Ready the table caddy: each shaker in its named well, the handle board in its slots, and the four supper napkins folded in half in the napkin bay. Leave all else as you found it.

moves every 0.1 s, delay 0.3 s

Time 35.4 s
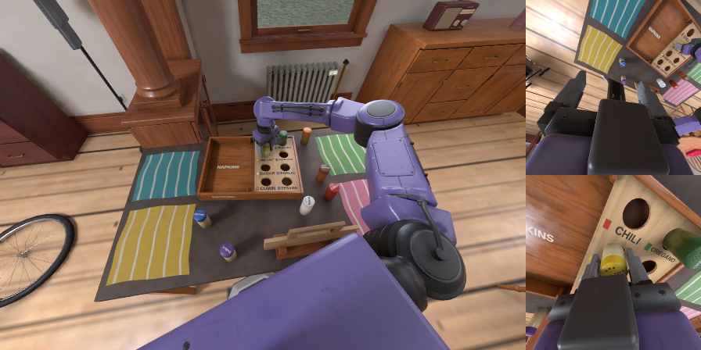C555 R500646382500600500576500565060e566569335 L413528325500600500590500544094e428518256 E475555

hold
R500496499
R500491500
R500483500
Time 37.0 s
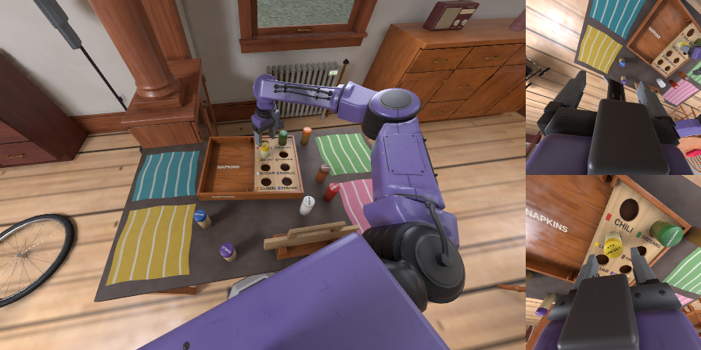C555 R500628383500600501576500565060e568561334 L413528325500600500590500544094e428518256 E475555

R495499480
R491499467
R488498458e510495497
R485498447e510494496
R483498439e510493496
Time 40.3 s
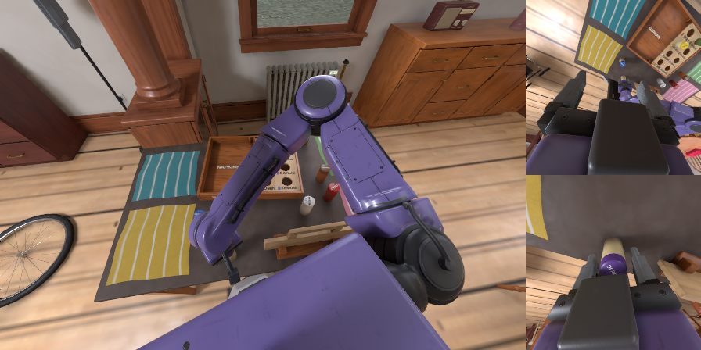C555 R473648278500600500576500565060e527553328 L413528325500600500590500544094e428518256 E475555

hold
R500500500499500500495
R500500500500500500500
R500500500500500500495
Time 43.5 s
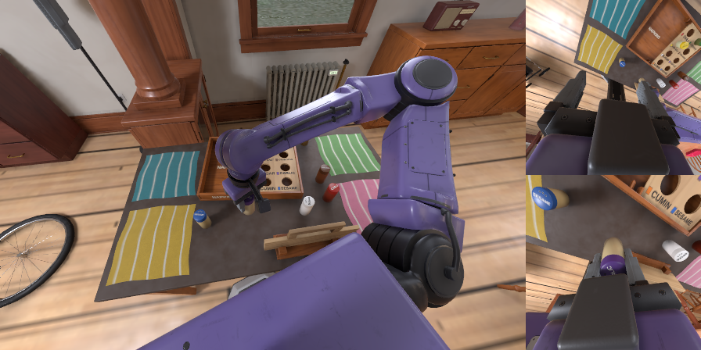C555 R491616311499600499575501566039e574547328 L413528325500600500590500544094e428518256 E475555

R541501567e533520488
R541501567
R541501567
R540501566
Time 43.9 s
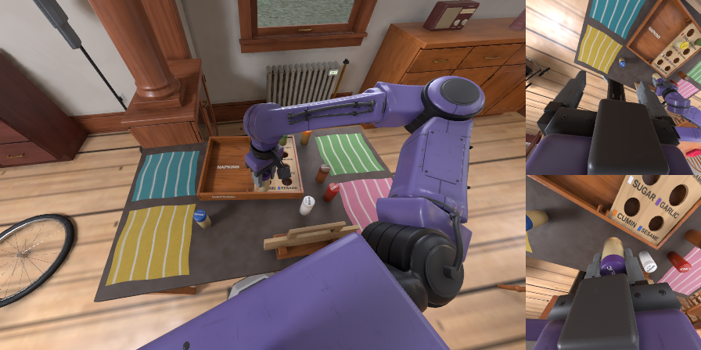C555 R501616328499600499575501566039e585552326 L413528325500600500590500544094e428518256 E475555

R538503562501501499500
R533512554
R527523544
R519534530e502516502
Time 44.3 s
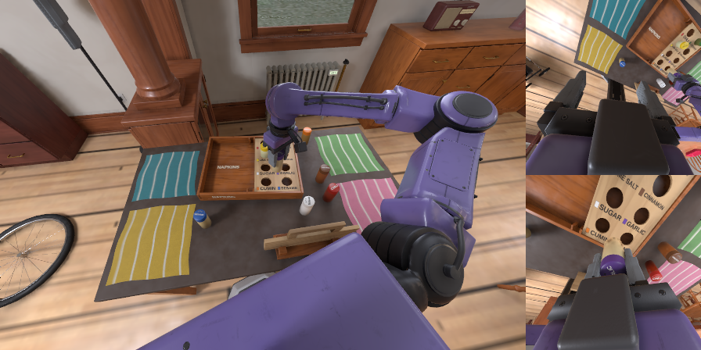C555 R512616348500600499575501566039e592557323 L413528325500600500590500544094e428518255 E475555

R511539518
R506539508
R502536503
R501529500
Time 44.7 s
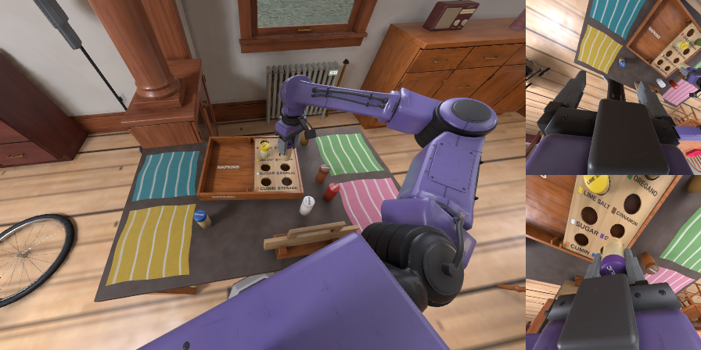C555 R521621363500600500576500565039e594560322 L413528325500600500590500544094e428518256 E475555

R500523500
R500515500
hold
hold
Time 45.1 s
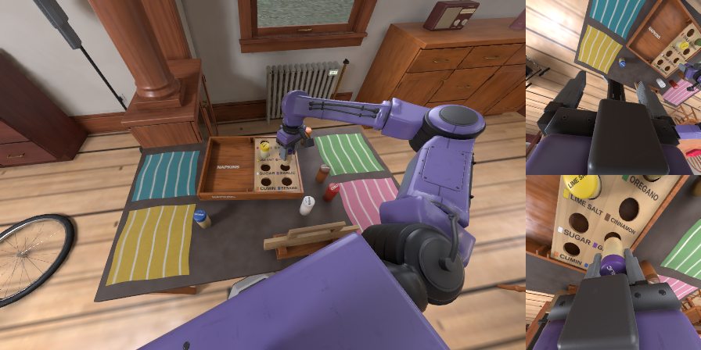C555 R522633365500600500576500565039e594564323 L413528325500600500590500544094e428518256 E475555

hold
hold
R500501499
R499502499500499501500
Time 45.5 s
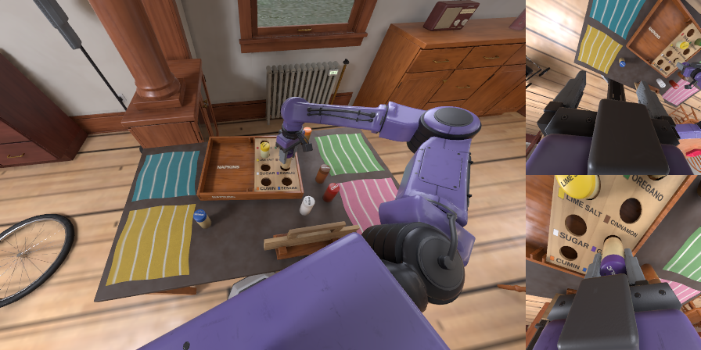C555 R522636365500600500576499565039e593565323 L413528325500600500590500544094e428518256 E475555

R499505499
R499507500
R500510500
R500513500
R500516500
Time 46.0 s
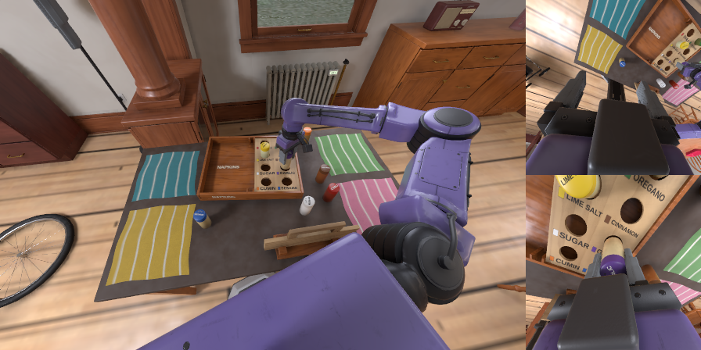C555 R522637365500600500575500566039e594565323 L413528325500600500590500544094e428518256 E475555

R500517500
R500516500
R500515500
R500512499
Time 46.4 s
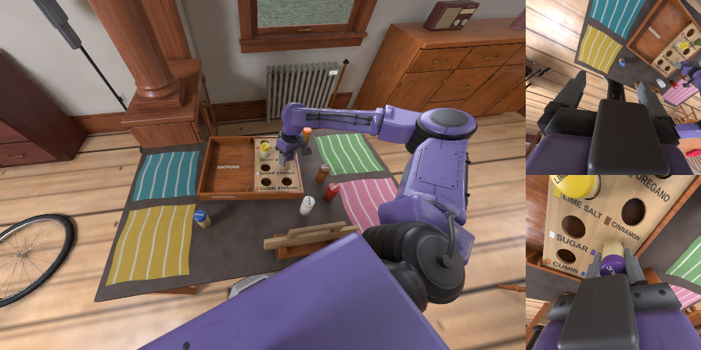C555 R522641365500600500575500566039e593566324 L413528325500600500590500544094e428518256 E475555

R500508499
R500504500
hold
hold
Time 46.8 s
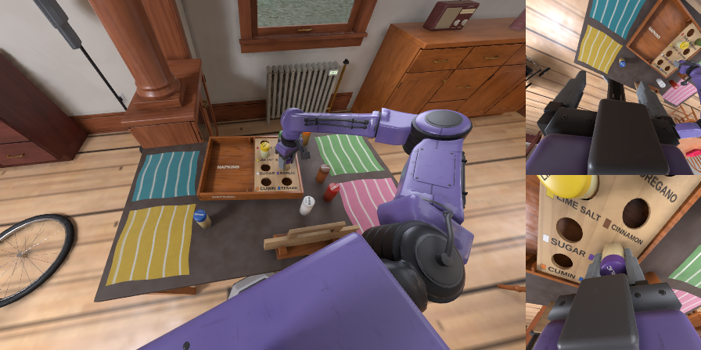C555 R522645365500600500575500566039e592567325 L413528325500600500590500544094e428518256 E475555

hold
R500503500500500500521
hold
hold
hold
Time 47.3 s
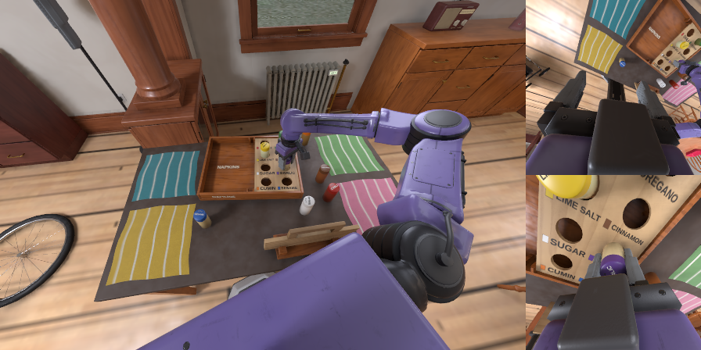C555 R522645365500600500575500566039e592567325 L413528325500600500590500544094e428518256 E475555

R500499499
hold
R500498500
R500494500e501502500
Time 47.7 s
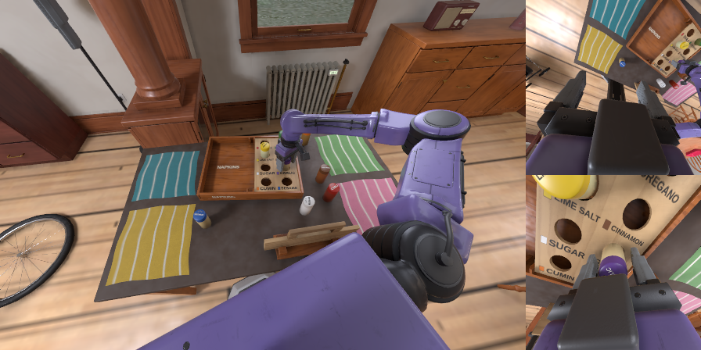C555 R522646365500600500575500566060e592567325 L413528325500600500590500544094e428518256 E475555

R500488500
R500480500
R500473500
R500468500
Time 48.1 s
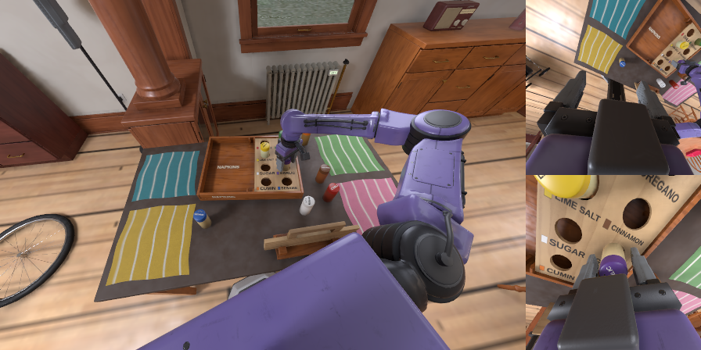C555 R522645365500600500575500566060e593567324 L413528325500600500590500544094e428518255 E475555

R500466500
R500467500
R500470500
R500479500
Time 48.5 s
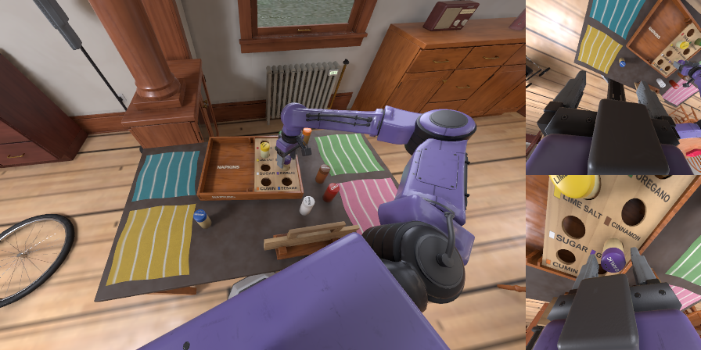C555 R522638365500600500575500566060e594565323 L413528325500600500590500544094e428518255 E475555

hold
R500495500
hold
R500499500
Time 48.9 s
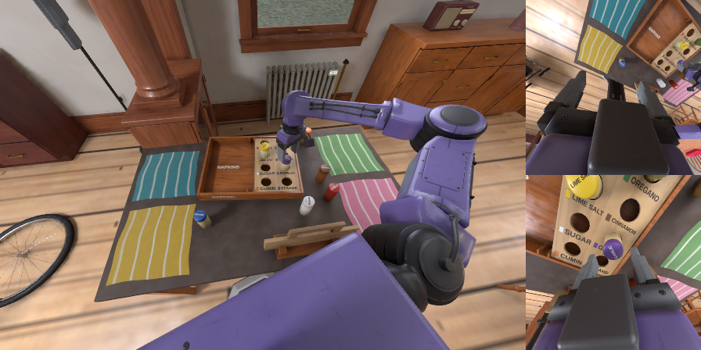C555 R522629365500600501575500566060e594563323 L413528325500600500590500544094e428518255 E475555

hold
R499500499
R492500494
R484499488e493500505
R473499480
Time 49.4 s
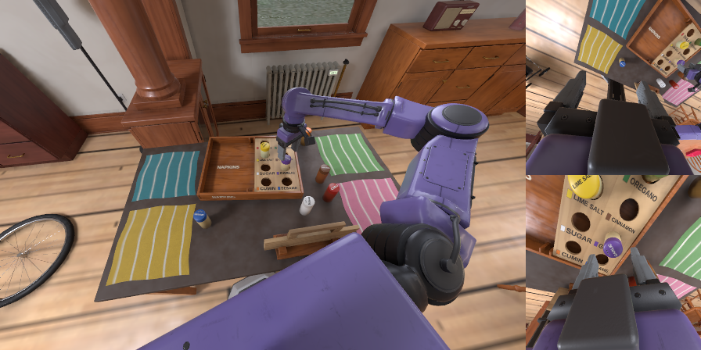C555 R522628365500600500575500566060e594563323 L413528325500600500590500544094e428518255 E475555

R465498473
R457498466
R450498461499500500500e469490515
R444498457e461488517
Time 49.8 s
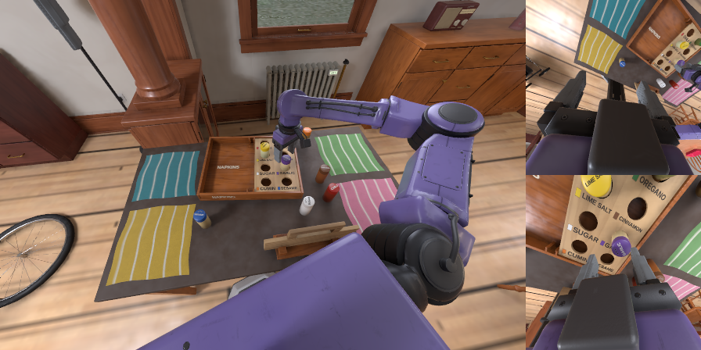C555 R517628361500600500575500566060e593562324 L413528325500600500590500544094e428518255 E475555

R440498454e455488518
R438497452e448487517
R437497451500500500500e445486515
R437497451e441486512
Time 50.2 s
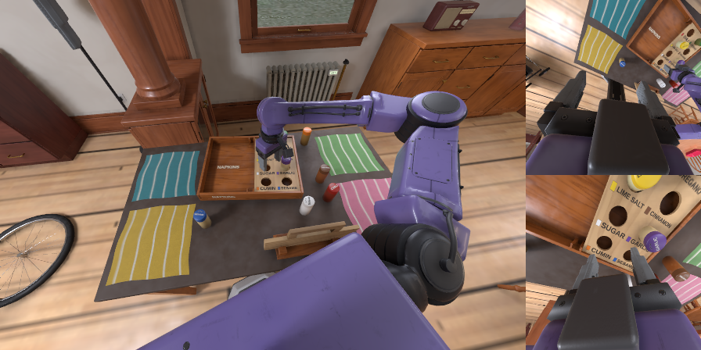C555 R503628350500600500575500566060e584559328 L413528325500600500590500544094e428518256 E475555

R437497452e438487508
R437498452e435490505
R437497452e434490500
R437497451e432492496
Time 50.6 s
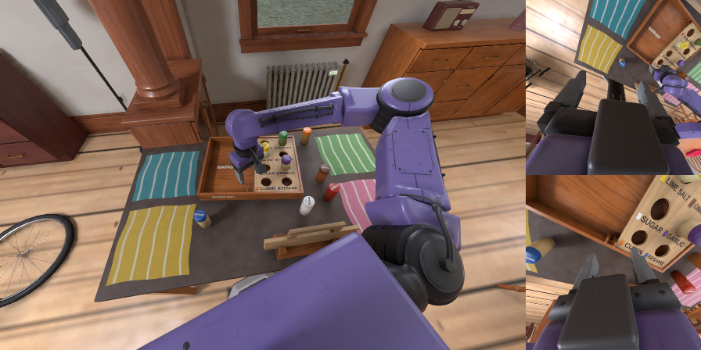C555 R484627335501600500576499566060e568555332 L413528325500600500590500544094e428518255 E475555

R437498451e432494491
R439502453e434498488
R443509457e438504486
R455523466e448512488
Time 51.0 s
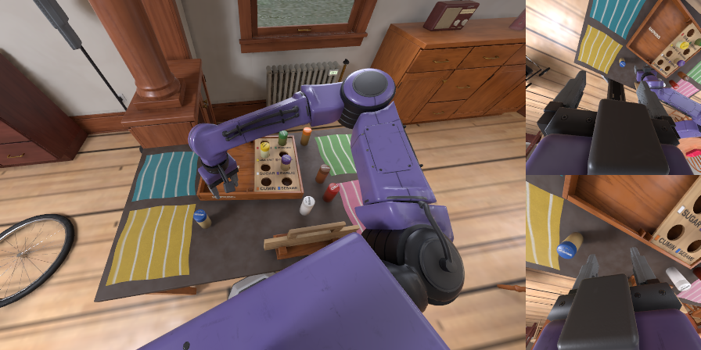C555 R464626319501600500576499566060e543551332 L413528325500600500590500544094e428518255 E475555

R468535476e461519492
R482543486e473524496
R492544494e485525500
R497541498e491523501
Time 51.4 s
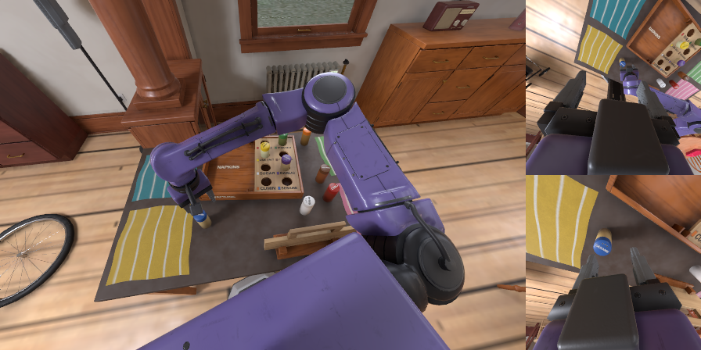C555 R450629308501600500576499566060e530552329 L413528325500600500590500544094e428518256 E475555

R499535500e495520502
R500529500
R500522500
R500514500
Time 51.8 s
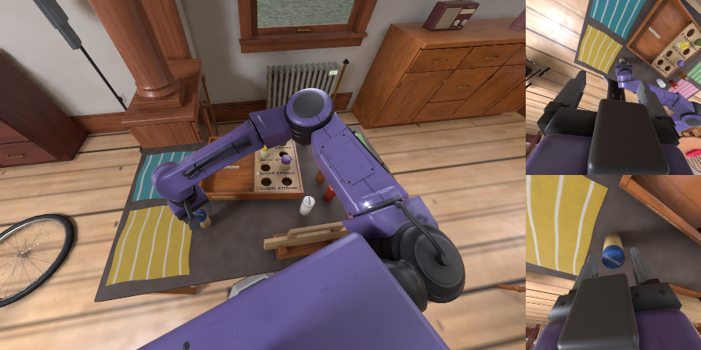C555 R446643305501600500576500565060e522560328 L413528325500600500590500544094e428518256 E475555

hold
hold
hold
hold
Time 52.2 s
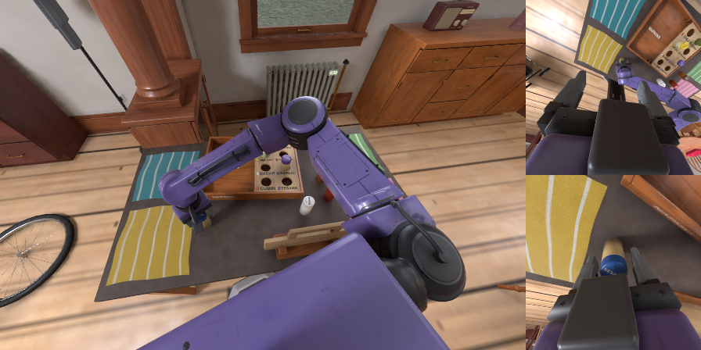C555 R446649305500600500576500566060e521563328 L413528325500600500590500544094e428518255 E475555

R500500500500501500495
hold
R500500500500500500495
R500500500500500500500
R500500500500500500495
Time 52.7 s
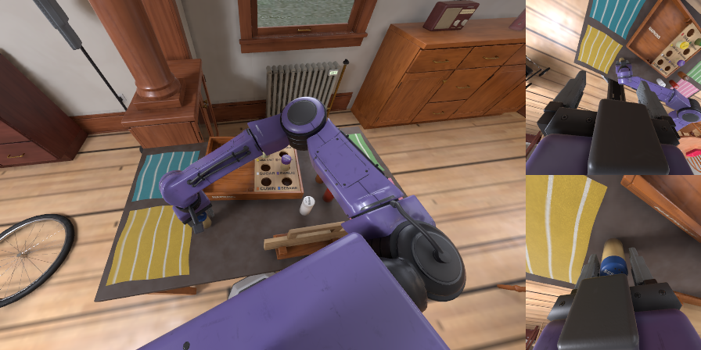C555 R446649305500600500576500565055e521563328 L413528325500600500590500544094e428518255 E475555

hold
R501500500500500500495
hold
R500499500500500500495
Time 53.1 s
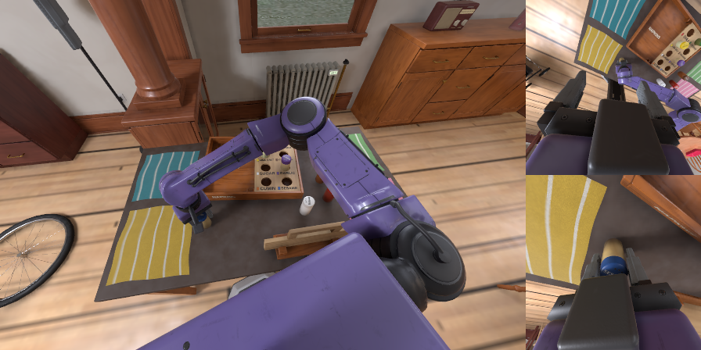C555 R446649305500600500576500565045e521563328 L413528325500600500590500544094e428518255 E475555

R500499500
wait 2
R500492500500500500495
R500483500
R500471500e505486500
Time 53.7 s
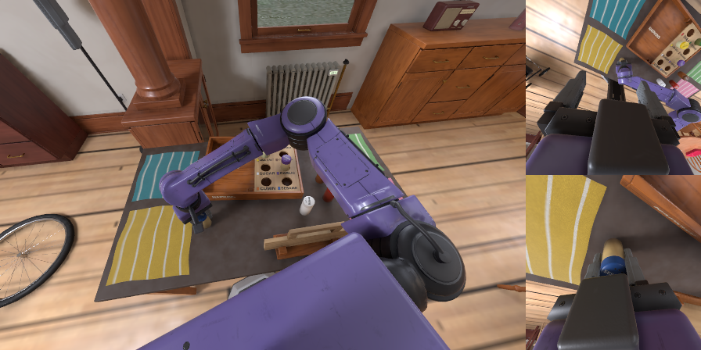C555 R447649306500600500576500565039e521563328 L413528325500600500590500544094e428518255 E475555

R500462500e507481499
R500452500e509477499
R502444501e511471497
R512441506e521469500
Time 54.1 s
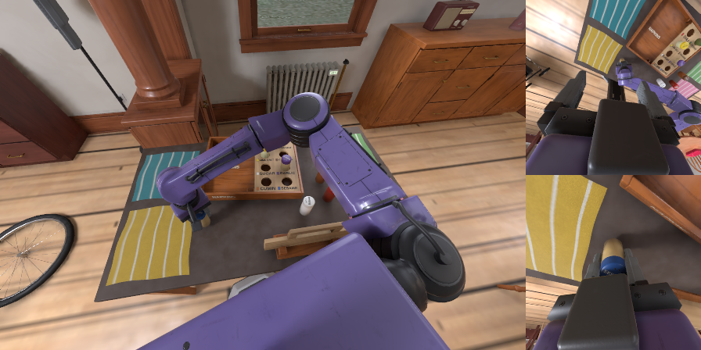C555 R446644306500600500576500565039e522561328 L413528325500600500590500544094e428518255 E475555

R525444512e533470503
R542459521e548478508
R555476528e560487511
R565490533e569496511
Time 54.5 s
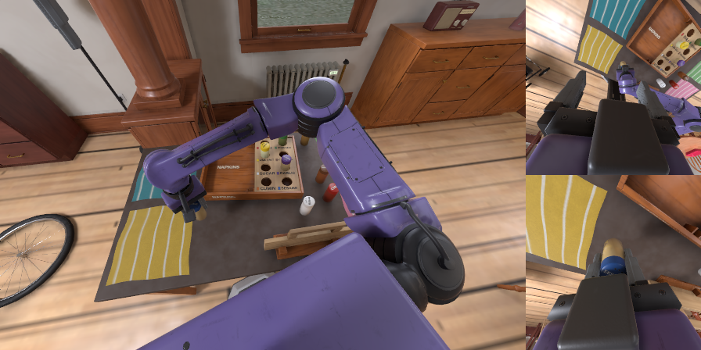C555 R449626307500600500576500565039e528551328 L413528325500600500590499544094e428518255 E475555

R569497535e573502509
R571500536e575506504
R571500536e575509499
R571501536e575512494
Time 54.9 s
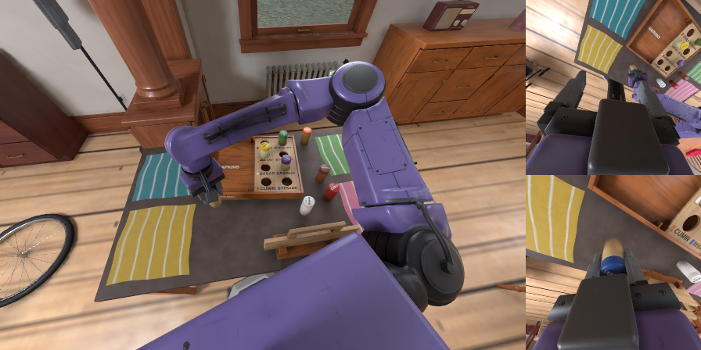C555 R465620316499600500576500565039e546548331 L413528325500600500590500544094e428518255 E475555

R571501536e573514488
R571501536e571518484
R571501536
R569501535
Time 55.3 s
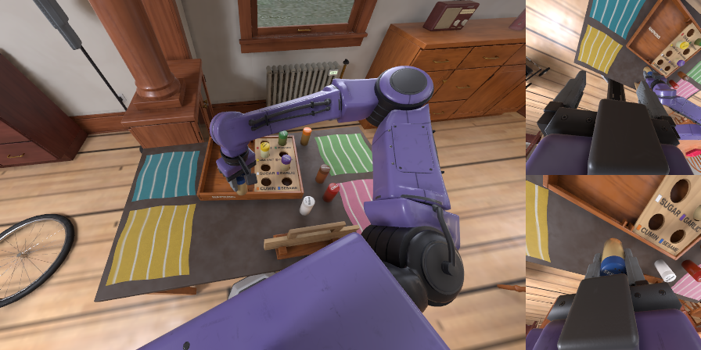C555 R484620326500600500576500565039e564550332 L413528325500600500590499544094e428518255 E475555

R567502534
R562505531
R556510528
R543521521
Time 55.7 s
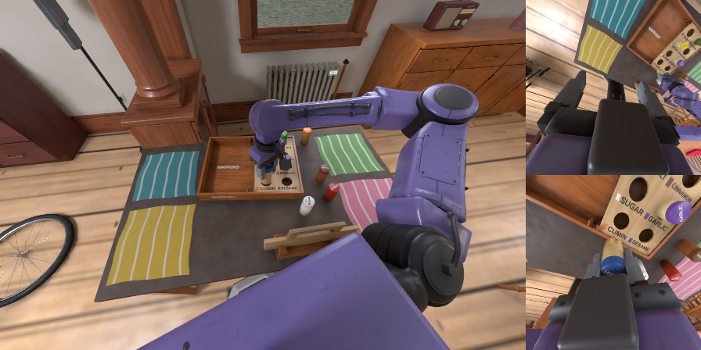C555 R504620337499600500576501565039e585555327 L413528325500600500590500544094e428518255 E475555

R530530515
R517535508e510517495
R508534504
R503529501
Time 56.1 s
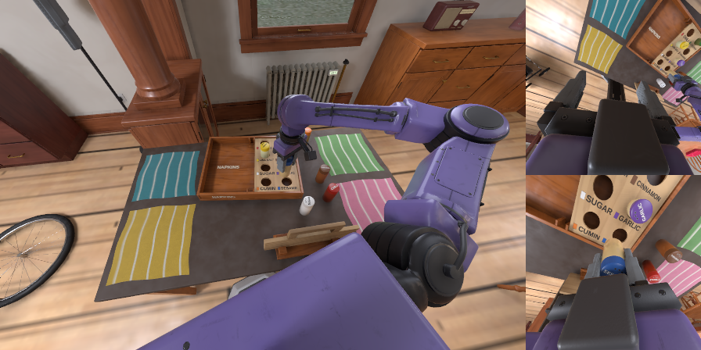C555 R521624346500600500576500565039e599562318 L413528325500600500590500544094e428518255 E475555

R501523500
R501515500
hold
hold
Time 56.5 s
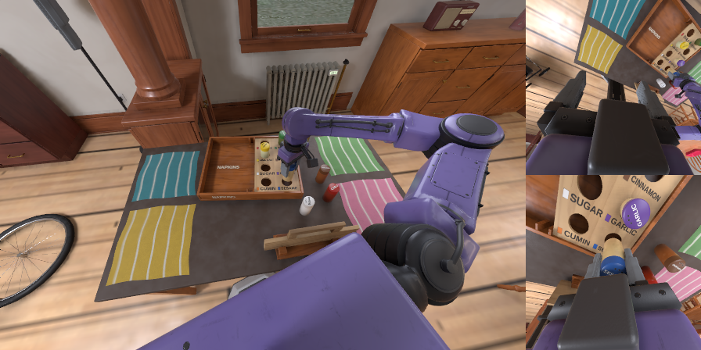C555 R523634347500600500576500565039e600566318 L413528325500600500590500544094e428518255 E475555

hold
hold
R500501499
R500503499
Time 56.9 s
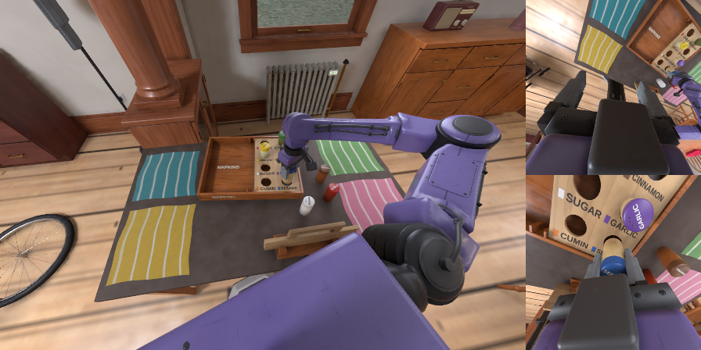C555 R523636347500600500576500565039e600566319 L413528325500600500590500544094e428518255 E475555

R500505499
R500507499500499501500
R500510500
R500513500
R500516500
R500517500
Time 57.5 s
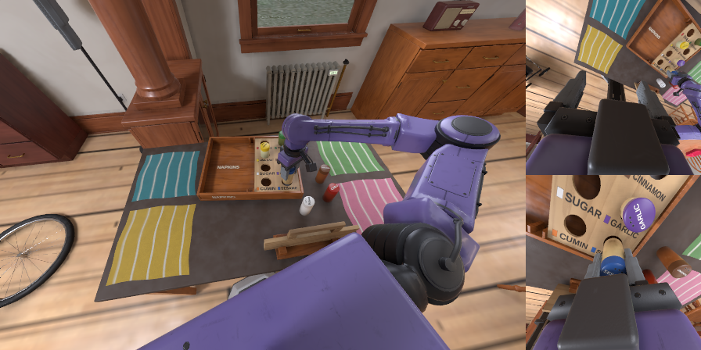C555 R523638347500600500576500565039e600567318 L413528325500600500590500544094e428518255 E475555

R499516500
R499513500
R500510499
R500507499
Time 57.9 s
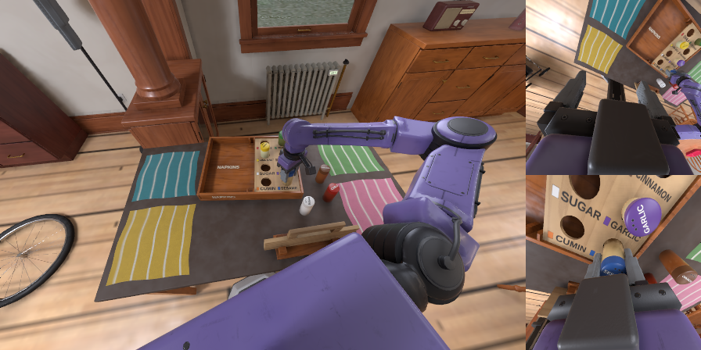C555 R523642347500600500575501566039e600567319 L413528325500600500590500544094e428518255 E475555

hold
hold
hold
R500500500
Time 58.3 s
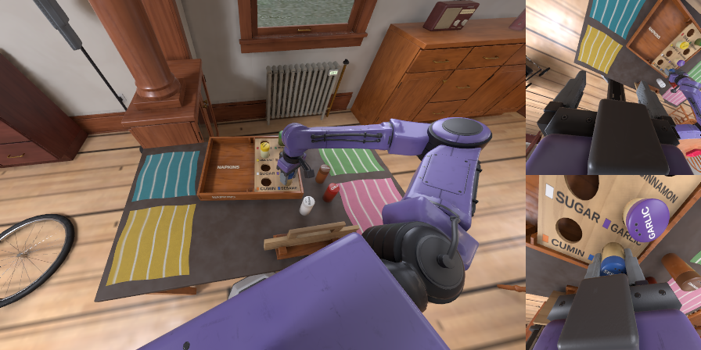C555 R523645347499600500575501566039e599568319 L413528325500600500590500544094e428518255 E475555

hold
hold
R500500500500500500521
hold
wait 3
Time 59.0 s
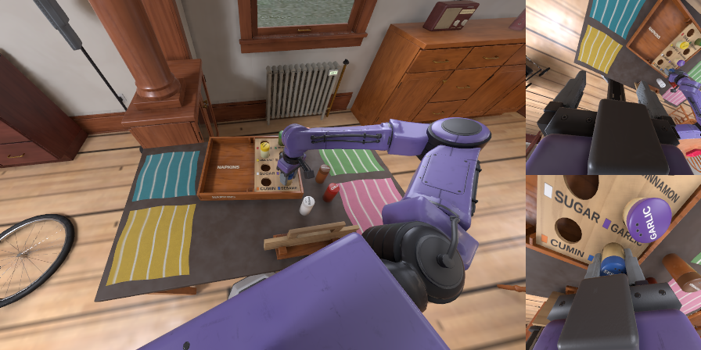C555 R523646347499600500575501566050e599568320 L413528325500600500590500544094e428518255 E475555

hold
R500497500
R500491500
R500483500
R500475500
R500470499
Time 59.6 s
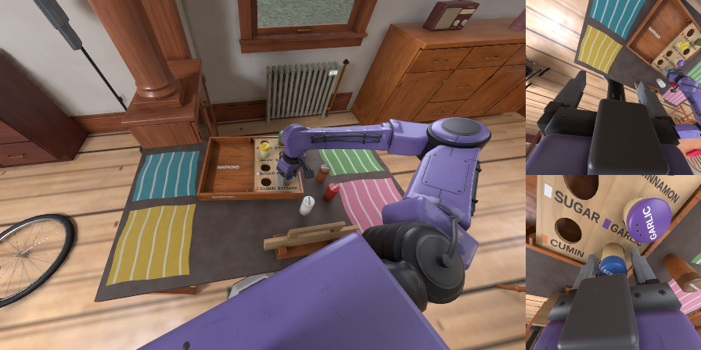C555 R523646347499600500575501566060e599568320 L413528325500600500590500544094e428518255 E475555

R500466499
R500466499
R500467500e502495497
R500473500
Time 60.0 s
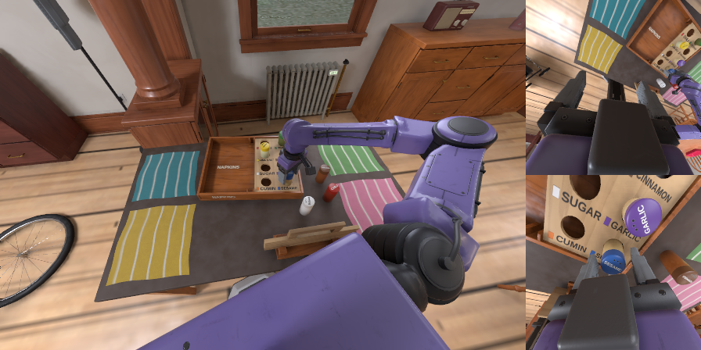C555 R523640347499600500575501566060e600567319 L413528325500600500590500544094e428518255 E475555

hold
hold
R500497500
hold
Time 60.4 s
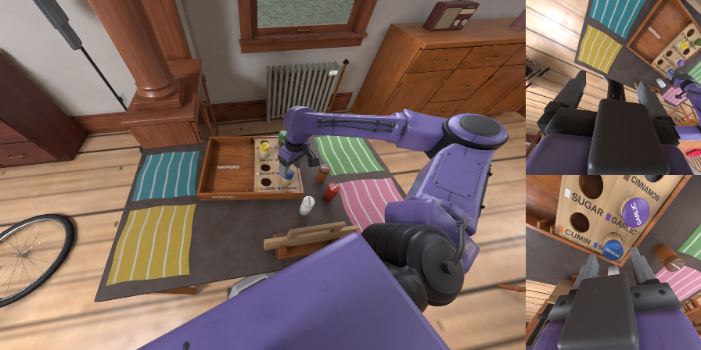C555 R523629347499600500575501566060e601564317 L413528325500600500590500544094e428518255 E475555

hold
hold
R508500497
R517500494
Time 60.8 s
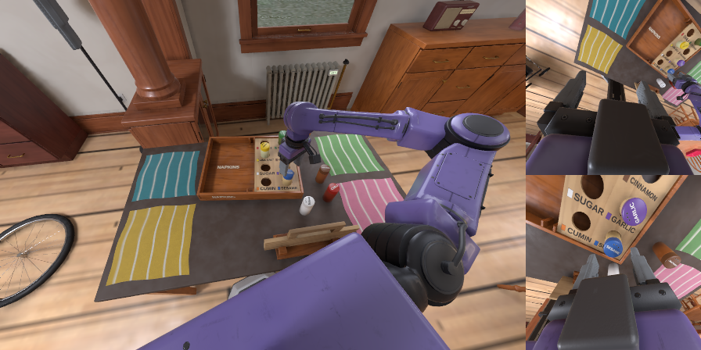C555 R523628347499600500575501566060e601564317 L413528325500600500590500544094e428518255 E475555

R529499490
R538499487
R547498484500501499500
R554498481
R560498479
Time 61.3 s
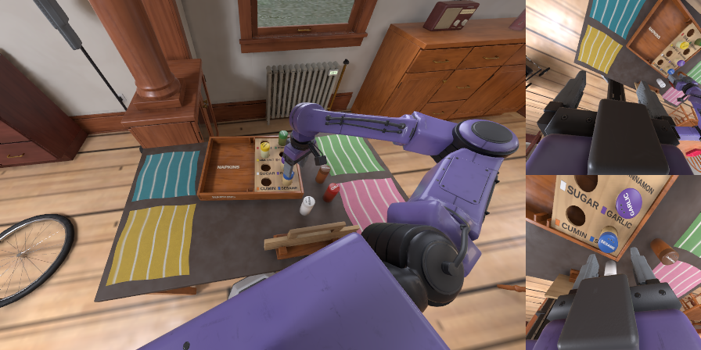C555 R528628345499600500575501566060e605566314 L413528325500600500590499544094e428518255 E475555

R564499478
R563505478
R558512480500500499500
R545525484
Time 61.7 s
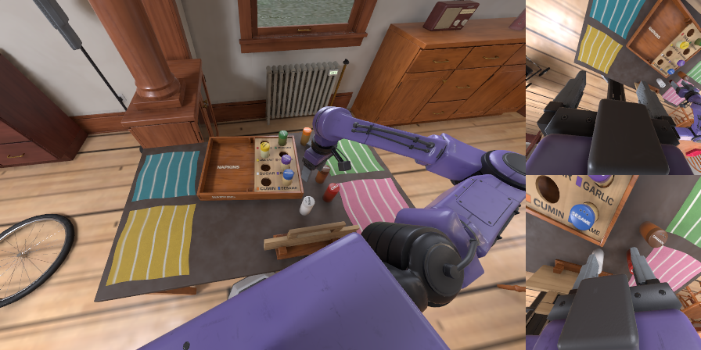C555 R544627340500600500576500565060e616573301 L413528325500600500590500544094e428518255 E475555

R531535489
R518540493
R509540497
R504536499
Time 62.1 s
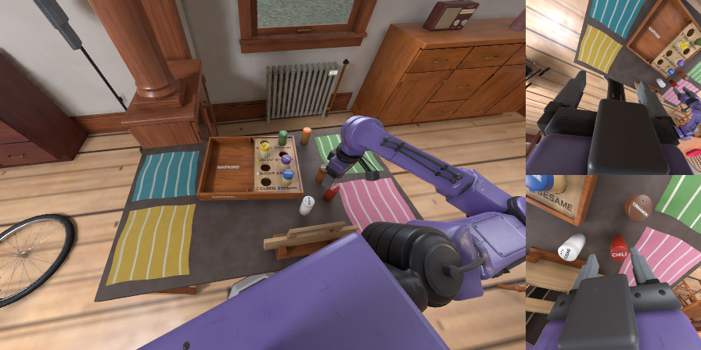C555 R561632334500600500576500565060e623586278 L413528325500600500590500544094e428518256 E475555

R501531500
R500525500
R500519500
R500513500
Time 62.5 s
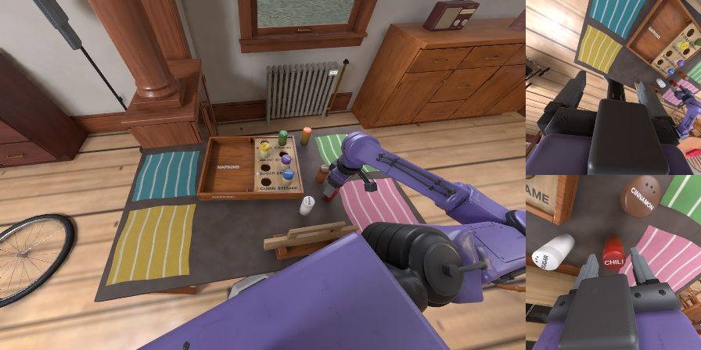C555 R564644333500600500576500565060e623588275 L413528325500600500590500544094e428518255 E475555

hold
hold
hold
hold
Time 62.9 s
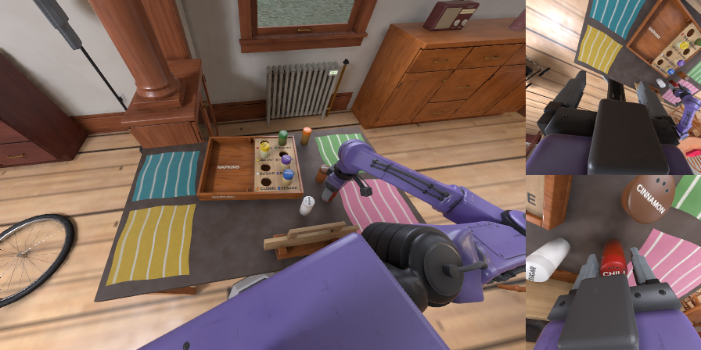C555 R564649334501600500576500565060e623588275 L413528325500600500590500544094e428518255 E475555

R500499500500500500495
hold
R500499500500500500495
hold
R500500499500500500495
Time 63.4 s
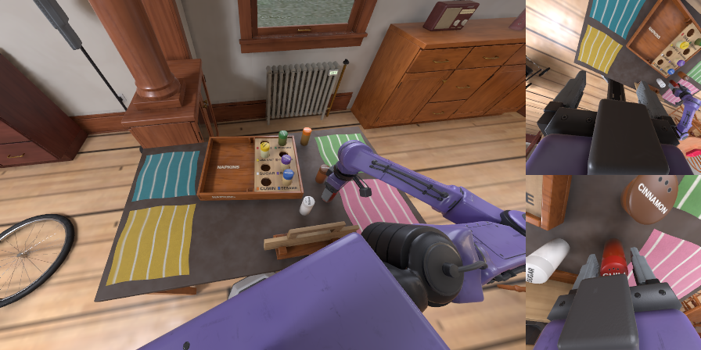C555 R564649334500600500576500565056e623588275 L413528325500600500590500544094e428518255 E475555

hold
R500500500500500500495
R500500500
R500500500500500500495
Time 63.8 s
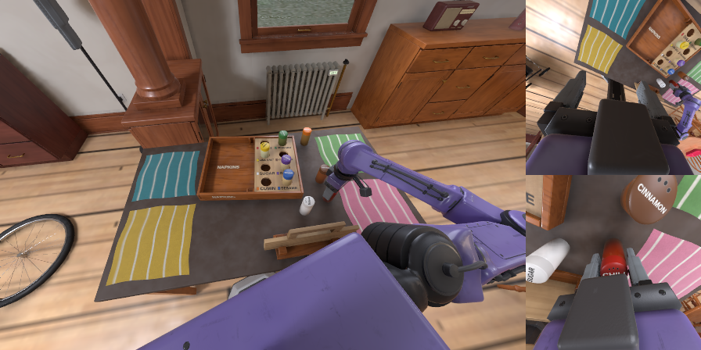C555 R564649333500600500576500565046e623588275 L413528325500600500590500544094e428518255 E475555

hold
R500500500500500500495
hold
hold
